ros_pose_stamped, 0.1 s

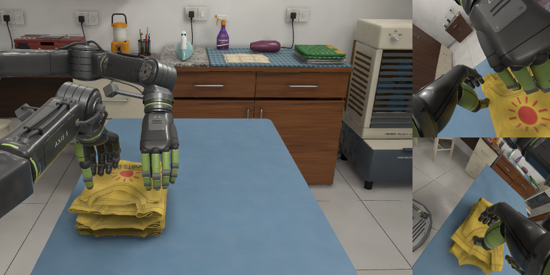R 400 26 107, -1 1 -100, 2 100 1, 40, tips 15 19 124, 21 74 125, 4 75 125, -13 75 121, -28 77 109. L 526 21 104, 0 0 -100, -4 100 0, 40, tips 15 -20 125, 21 -74 125, 4 -74 125, -12 -75 122, -28 -76 110. Base. Camera 596 -773 517, 5 93 -37, 100 -5 2
right_pose: {position: {x: 0.4004, y: 0.0259, z: 0.1072}, orientation: {x: -0.011, y: -1.000, z: -0.007, w: 0.004}}
right_gripper: {position: 0.0400}
right_thumb: {thumb_x: 0.0152, thumb_y: 0.0193, thumb_z: 0.1241}
right_index: {index_x: 0.0207, index_y: 0.0740, index_z: 0.1251}
right_middle: {middle_x: 0.0040, middle_y: 0.0746, middle_z: 0.1254}
right_ring: {ring_x: -0.0126, ring_y: 0.0749, ring_z: 0.1214}
right_little: {little_x: -0.0277, little_y: 0.0771, little_z: 0.1093}
left_pose: {position: {x: 0.5256, y: 0.0214, z: 0.1039}, orientation: {x: 0.019, y: -1.000, z: -0.001, w: 0.001}}
left_gripper: {position: 0.0396}
left_thumb: {thumb_x: 0.0148, thumb_y: -0.0196, thumb_z: 0.1245}
left_index: {index_x: 0.0212, index_y: -0.0742, index_z: 0.1250}
left_middle: {middle_x: 0.0037, middle_y: -0.0743, middle_z: 0.1252}
left_ring: {ring_x: -0.0124, ring_y: -0.0750, ring_z: 0.1218}
left_little: {little_x: -0.0277, little_y: -0.0763, little_z: 0.1096}
base: {forward: 0.0000, left: 0.0000, turn_left: 0.000}

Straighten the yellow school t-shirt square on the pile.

right_pose: {position: {x: 0.4004, y: 0.0221, z: 0.1022}, orientation: {x: -0.010, y: -1.000, z: -0.006, w: 0.004}}
right_gripper: {position: 0.0401}
right_thumb: {thumb_x: 0.0145, thumb_y: 0.0192, thumb_z: 0.1238}
right_index: {index_x: 0.0205, index_y: 0.0736, index_z: 0.1252}
right_middle: {middle_x: 0.0041, middle_y: 0.0738, middle_z: 0.1253}
right_ring: {ring_x: -0.0126, ring_y: 0.0750, ring_z: 0.1214}
right_little: {little_x: -0.0278, little_y: 0.0772, little_z: 0.1093}
left_pose: {position: {x: 0.5256, y: 0.0175, z: 0.0988}, orientation: {x: 0.019, y: -1.000, z: -0.001, w: 0.001}}
left_thumb: {thumb_x: 0.0149, thumb_y: -0.0196, thumb_z: 0.1245}
left_index: {index_x: 0.0211, index_y: -0.0742, index_z: 0.1249}
left_middle: {middle_x: 0.0038, middle_y: -0.0744, middle_z: 0.1251}
left_ring: {ring_x: -0.0123, ring_y: -0.0744, ring_z: 0.1218}
left_little: {little_x: -0.0276, little_y: -0.0765, little_z: 0.1096}
base: {forward: 0.0001, left: 0.0002, turn_left: 0.000}
